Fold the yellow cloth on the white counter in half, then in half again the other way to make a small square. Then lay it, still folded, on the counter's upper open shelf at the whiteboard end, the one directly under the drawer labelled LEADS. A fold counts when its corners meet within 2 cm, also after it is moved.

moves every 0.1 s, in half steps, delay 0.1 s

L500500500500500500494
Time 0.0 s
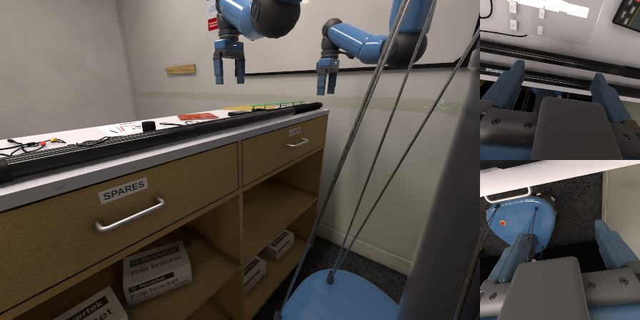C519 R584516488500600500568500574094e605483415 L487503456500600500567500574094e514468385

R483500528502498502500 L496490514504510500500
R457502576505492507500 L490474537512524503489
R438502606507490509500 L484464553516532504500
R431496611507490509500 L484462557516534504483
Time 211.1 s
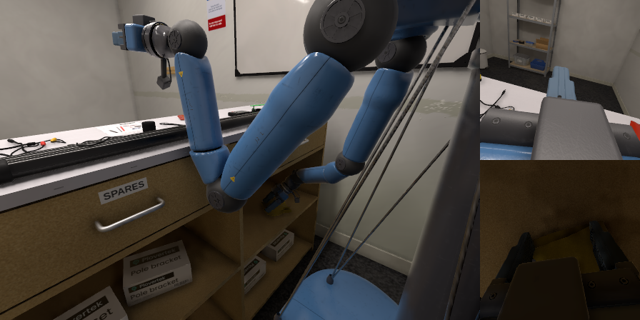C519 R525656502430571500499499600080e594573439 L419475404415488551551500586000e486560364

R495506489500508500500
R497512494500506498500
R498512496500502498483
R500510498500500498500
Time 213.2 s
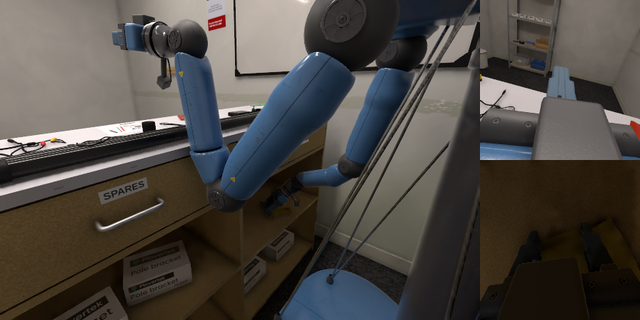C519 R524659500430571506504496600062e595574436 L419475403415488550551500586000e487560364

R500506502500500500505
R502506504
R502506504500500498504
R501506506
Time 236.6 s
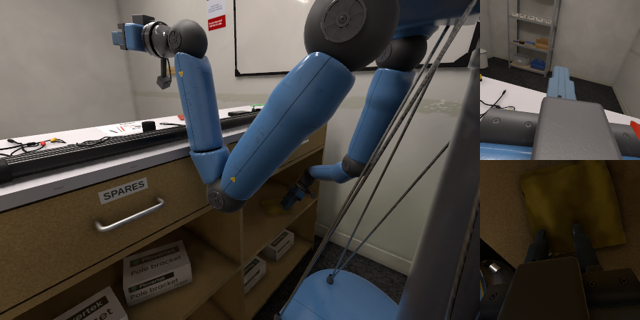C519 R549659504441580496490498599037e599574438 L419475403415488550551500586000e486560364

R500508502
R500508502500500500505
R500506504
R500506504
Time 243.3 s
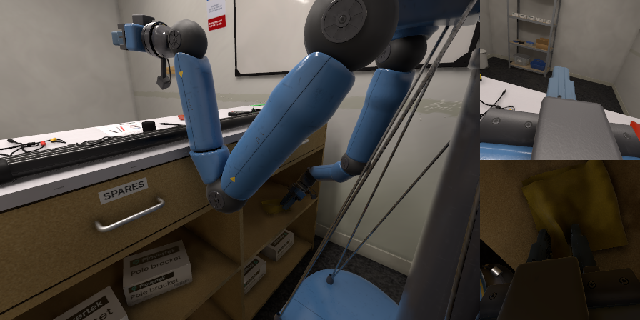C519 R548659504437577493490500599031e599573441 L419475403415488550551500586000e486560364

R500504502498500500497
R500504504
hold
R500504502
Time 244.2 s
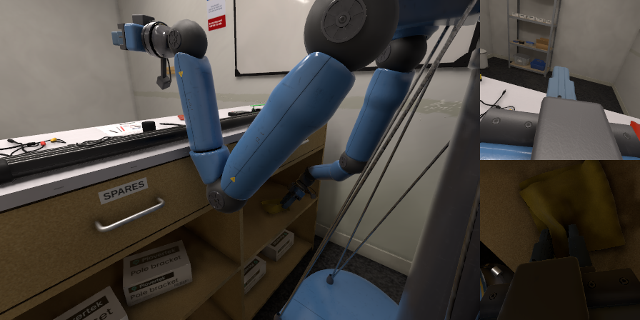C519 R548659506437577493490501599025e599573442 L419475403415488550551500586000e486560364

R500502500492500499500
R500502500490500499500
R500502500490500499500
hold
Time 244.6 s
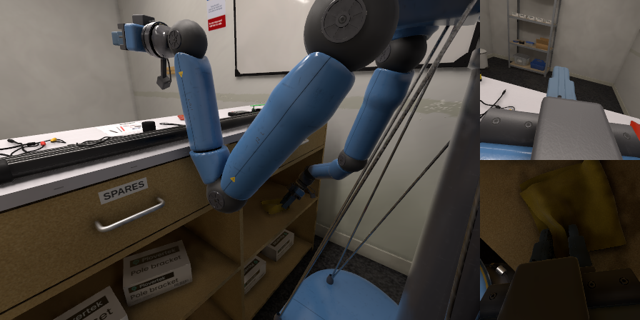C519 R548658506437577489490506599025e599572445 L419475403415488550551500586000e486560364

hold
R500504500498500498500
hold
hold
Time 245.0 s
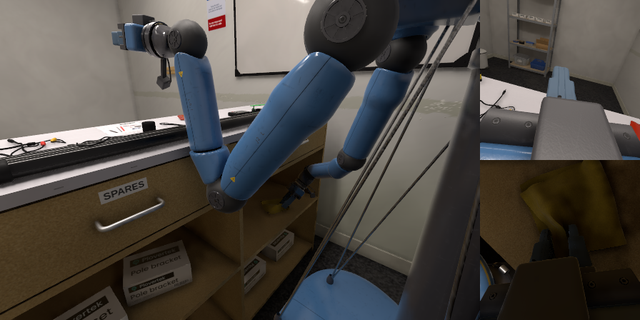C519 R548658506438577487490508599025e598571447 L419475403415488550551500586000e486560364

R500502500492500503500
R500500500485502508505
R500500500483502508500
R500498500483502504500
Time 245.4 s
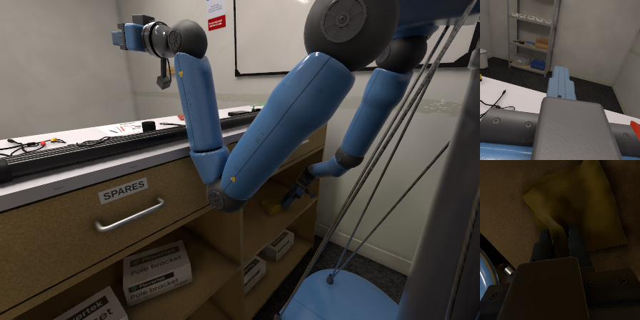C519 R548658506435574483490515598025e598570450 L419475403415488551551500586000e486560364

R500500502488500503500
hold
R500502502
hold
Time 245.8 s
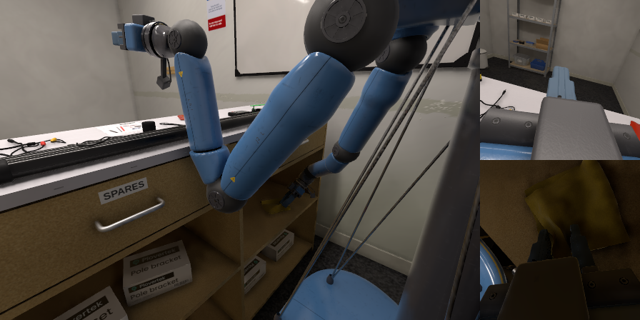C519 R548657507433571478490521597030e598567457 L419475403415488550551500586000e486560364

hold
R500504500508500499497
R500506500514500498500
R498508498518500498500
R498508498518500500500
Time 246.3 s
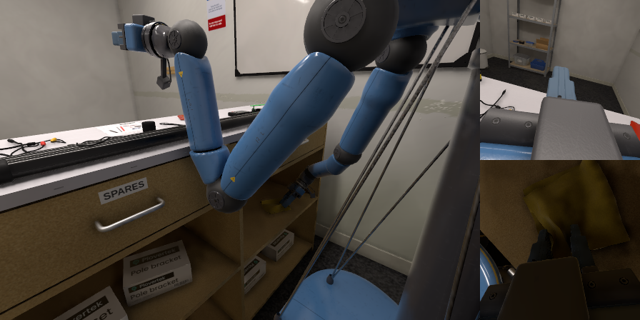C519 R548658507434573482490516598030e598569453 L419475403415488550551500586000e486560364

R498508498518500500500
R498508498516500500500
R498508496516500500500
R498506496516500500500
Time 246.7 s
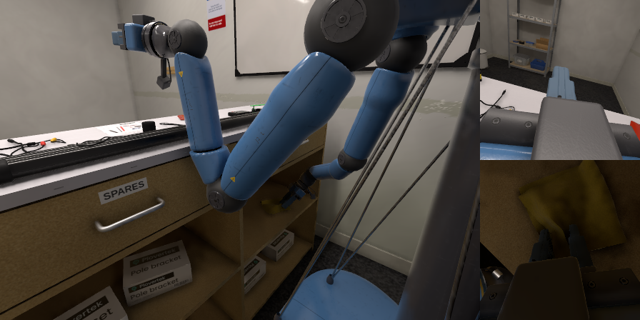C519 R548658507434574492490502599027e599572445 L419475403415488550551500586000e486560364

R498506496510500499500
hold
hold
R500506498498500500500
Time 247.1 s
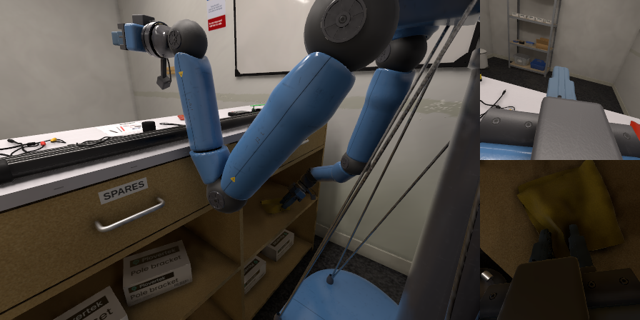C519 R548659507434575498490494599027e600573441 L419475403415488550551500586000e486560364

R500506498496500500505
hold
hold
hold
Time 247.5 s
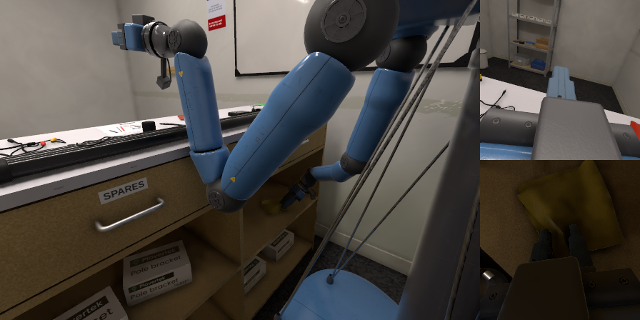C519 R548659507434575497490495599027e599573442 L419475403415488550551500586000e486560364

hold
hold
R498506498498500498504
R498506500
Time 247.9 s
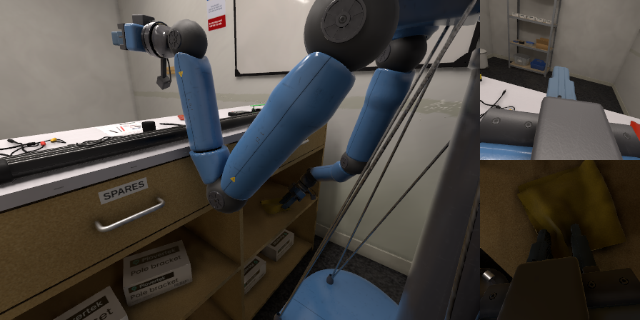C519 R548659507434575497490496599035e599573442 L419475403415488550551500586000e486560364

R500506502498500500504
R500506502
R500506502
R500506504
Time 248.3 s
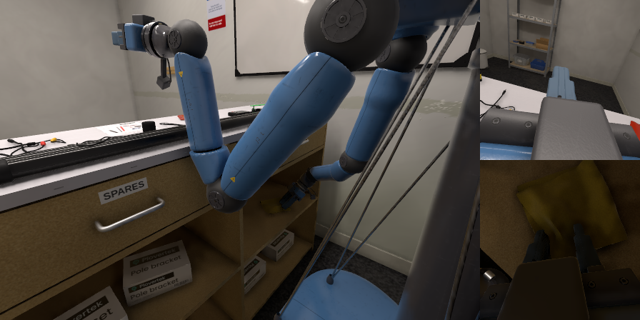C519 R548659507434575496490497599039e599572443 L419475403415488550551500586000e486560364

R500506504
hold
R500506502
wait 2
R500500500500500500500
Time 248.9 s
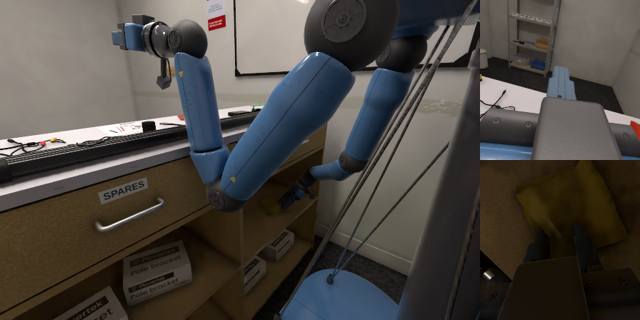C519 R548659508434575496490497599039e599572444 L419475403415488550551500586000e486560364

hold
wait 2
R500502500
R500500500
hold
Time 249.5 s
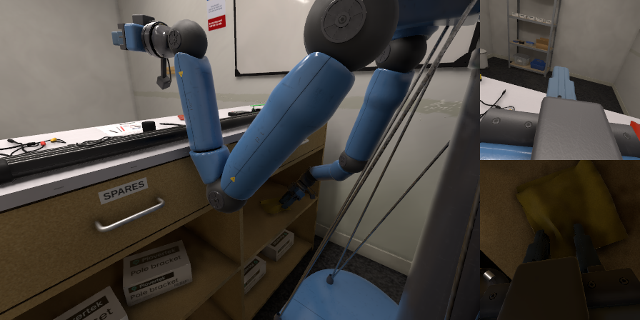C519 R548658508434575496490497599039e599572444 L419475403415488550551500586000e486560364

R500500500
hold
R500500500500500500504
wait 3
R500500500500500500505
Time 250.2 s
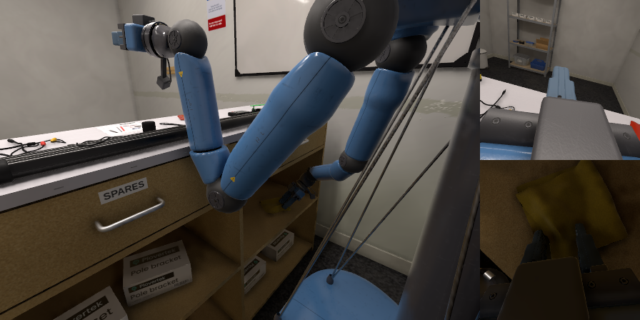C519 R548658508434575496490497599043e599572444 L419475403415488550551500586000e486560364

R500504502
R500508504500500498504
R500506504
R500506504
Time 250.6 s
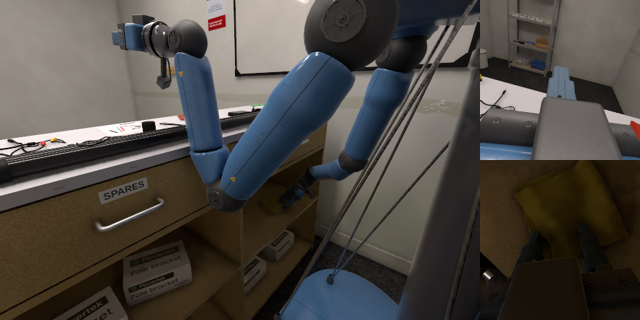C519 R548659508434575496490497599052e599572445 L419475403415488550551500586000e486560364

R499506506498500500500
L500500502
R500506502
hold
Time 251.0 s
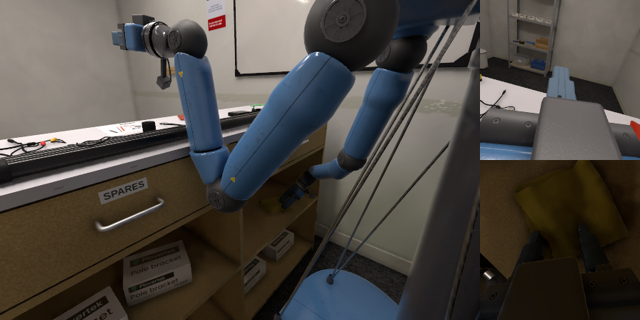C519 R548659509434575495490498599051e599571447 L419475403415488550551500586000e487560364

hold
R500500500500500500500
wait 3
R500500500
hold
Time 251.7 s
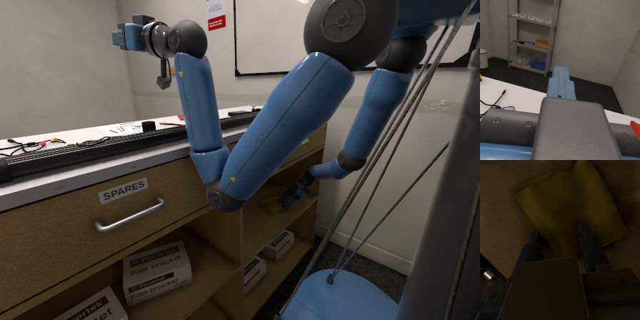C519 R548659509434575495490498599051e599571446 L419475403415488550551500586000e486560364

hold
hold
hold
R500500500
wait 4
R500500500500500500504
R500504502
R500506502502500498500
R500506502
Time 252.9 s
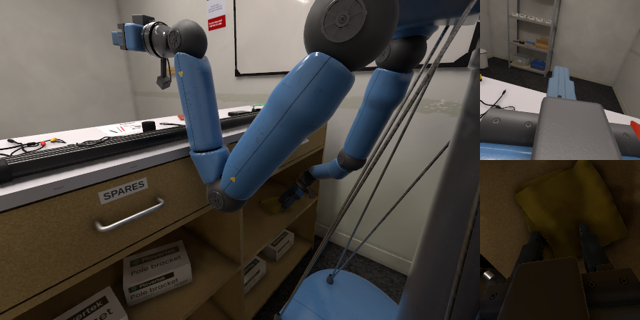C519 R548659510434575495490498599055e599571447 L419475403415488550551500586000e486560364

R500506502
R500504502
R500504500502500500500
hold
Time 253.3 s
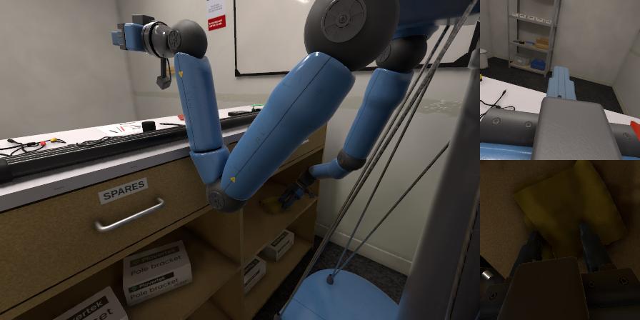C519 R548659510434575495490497599055e599571447 L419475403415488550551500586000e487560364

hold
R500504500502502498496
R500504500502500498491
R500504498
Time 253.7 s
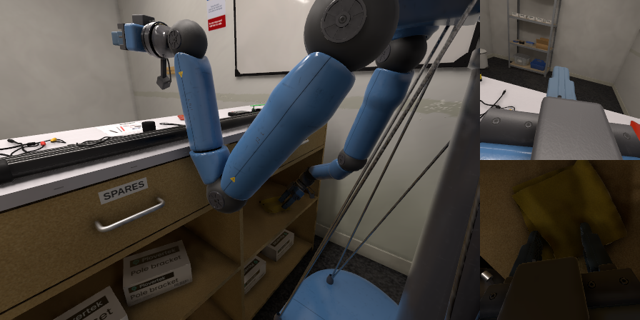C519 R548659510434575496490496599056e599572446 L419475403415488550551500586000e486560364

R500504496502500500492
R501504494
R501504494
R501504492
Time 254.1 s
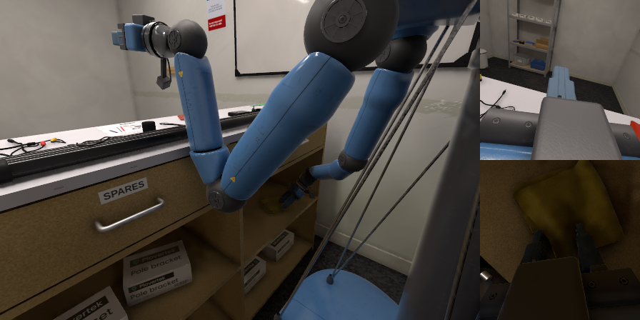C519 R548659509434575497490495599043e599572445 L419475403415488550551500586000e486560364

R501504492
hold
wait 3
R498504496500500500497
R498504496506500501500
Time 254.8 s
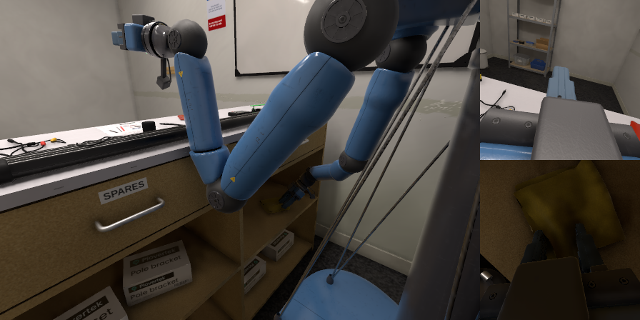C519 R548659509434575497490495599043e599572444 L419475403415488550551500586000e486560364

R500502496512500499493
R501502494512500499500
R501502492512500501490
R499502494510500501500
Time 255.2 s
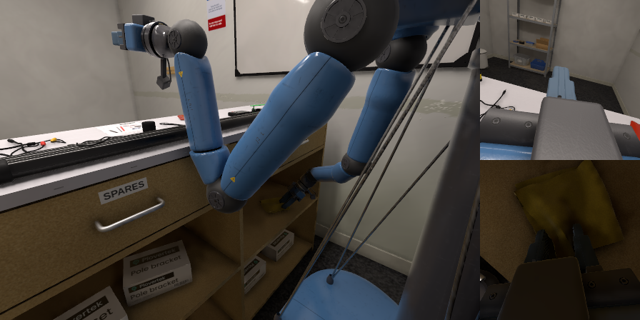C519 R548658508434575503490488599032e600573440 L419475403415488550551500586000e486560364

R499502494510500501500
R501502492510500501500
R501502492510500501500
R499502494
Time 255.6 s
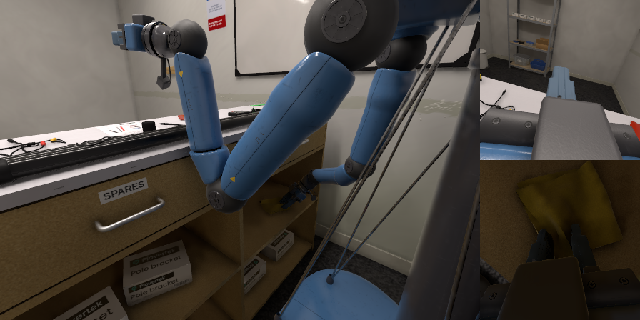C519 R548658507433574508491480598032e601575435 L419475403415488550551500586000e486560364

hold
hold
R500502498500500500497
hold
hold
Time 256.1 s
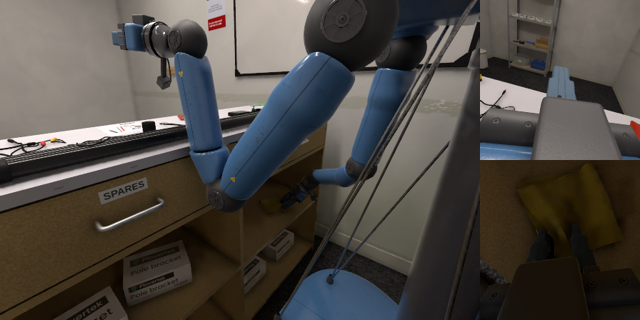C519 R548658507433573510491479597032e601575433 L419475403415488550551500586000e486560364

hold
R500502498500498500497
R500502498504498500500
R500502496508500499500
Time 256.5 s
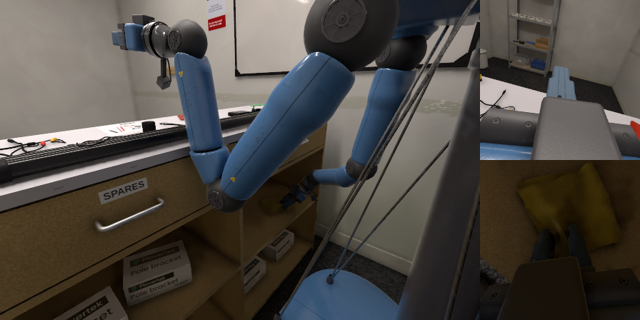C519 R548658506433573509490479597026e601575433 L419475403415488550551500586000e486560364

R499502494508502499497
R499500494506500501490
R500500498496500500503
R500498500482500498500
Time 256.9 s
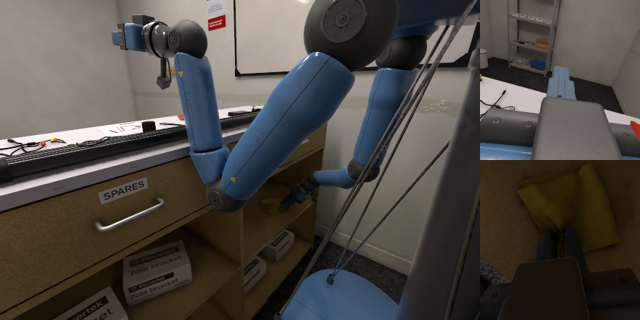C519 R548658505433573513490474596016e601575430 L419475403415488550551500586000e486560364

R500498500472500497500
R500496500468500496500
R500496498470500497500
R500496498474500497500
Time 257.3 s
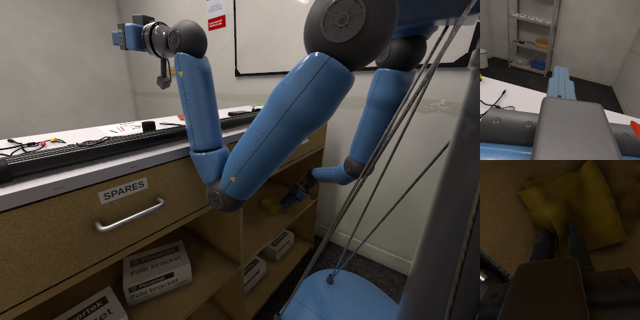C519 R548658505434575500490492599025e600574437 L419475403415488550551500586000e486560364

R500496498484500498500
hold
hold
hold
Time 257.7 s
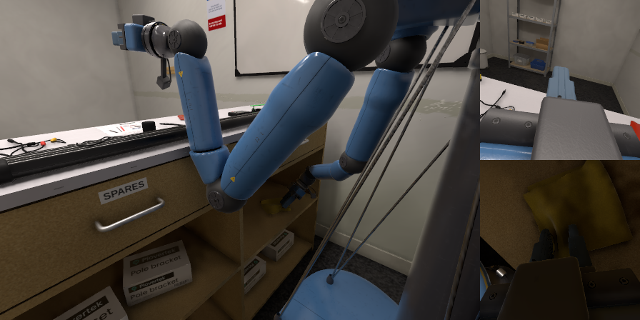C519 R548657505435575491491504599025e599573443 L419475403415488550551500586000e486560364

R502494498506500505503
R503488494507500509500
R505482494505500509500
R504480498501500506500
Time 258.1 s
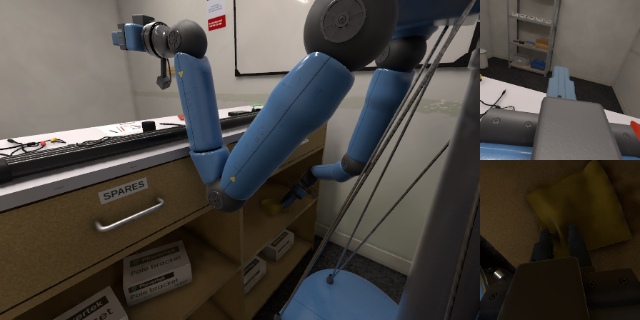C519 R549655504432573493490501600025e600573440 L419475403415488550551500586000e486560364

hold
R500496500
hold
hold
hold
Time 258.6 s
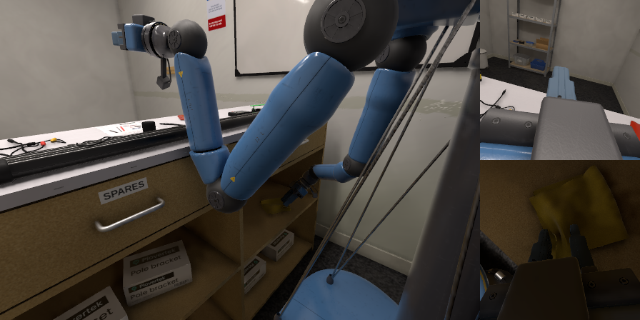C519 R549653504431572493490500600028e601574438 L419475403415488550551500586000e486560364

R516490468501512494523
R531480437501524490531
R527480439499528488500
R512484461499526488539
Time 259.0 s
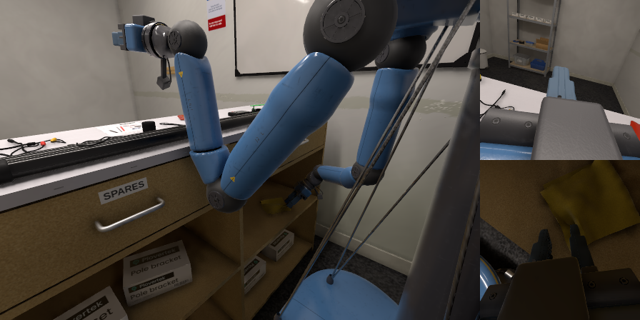C519 R553651496434575501502500600033e603576425 L419475403415488550551500586000e486560364

R505490472497524488500
R507494475497524488521
R507492473497524488500
R507490471497524488506
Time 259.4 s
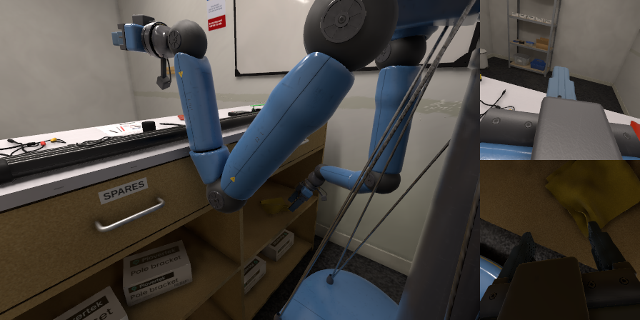C519 R555648490443582511521501598076e606576410 L419475404415488551551500586000e486560364

R509488471497522488500
R511488471495522487506
R511488469495524487500
R511486469495524489506
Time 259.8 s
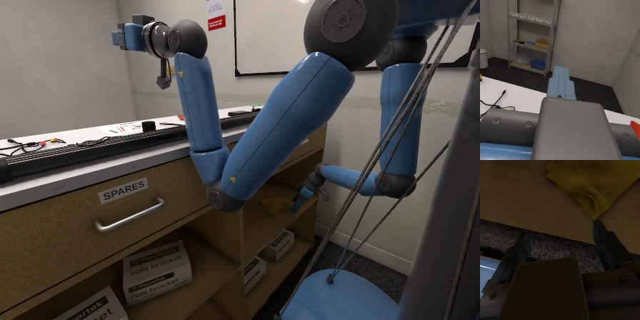C519 R557646483454587518538501593088e610575401 L419475403415488550551500586000e486560364

R511486469495524489500
R511486469495522489500
R508492481497514494500
R503498492
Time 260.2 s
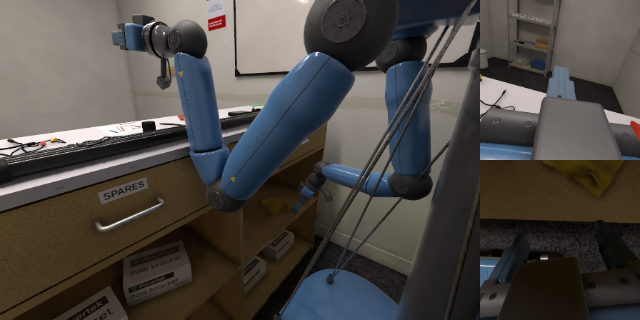C519 R559643476465591522553500585094e616573395 L419475403415488550551500586000e486560364

hold
hold
R486504496502516502496
R473510493504530504491
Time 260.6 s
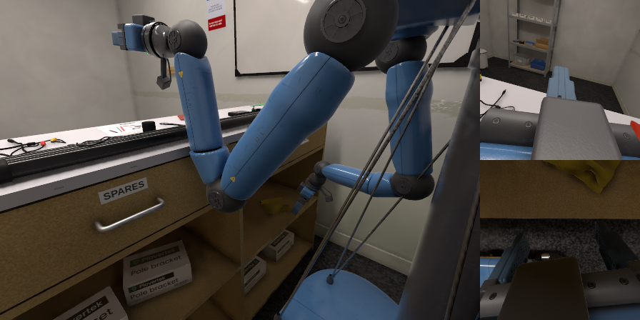C519 R559643476465591523555500584094e616572394 L419475403415488550551500586000e486560364

R469512491504536504500
R469512491505536507488
R469512491505532507500
R469512493506530505497
